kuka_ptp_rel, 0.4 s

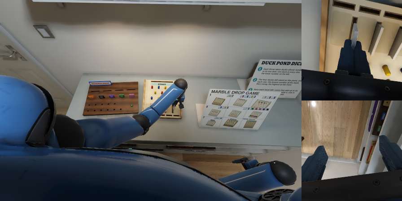R joints 55 -12 123 0 -112 0, 235 -438 127, 0 0 -100, 82 58 0, 94. L joints -26 27 70 0 -96 42, 543 -13 99, 0 0 -100, -27 96 0, 5. Torso joints 767. Base. Camera 94 20 876, 48 15 -87, 30 -95 0

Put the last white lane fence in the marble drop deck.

R: PTP_REL {A1 0.02, A2 -0.06, A3 0.07, A4 0.01, A5 0.01, A6 -0.02}
L: PTP_REL {A1 0.09, A2 -0.01, A3 -5.17, A4 0.04, A5 5.26, A6 -0.53}
L: GRIP(0.0)
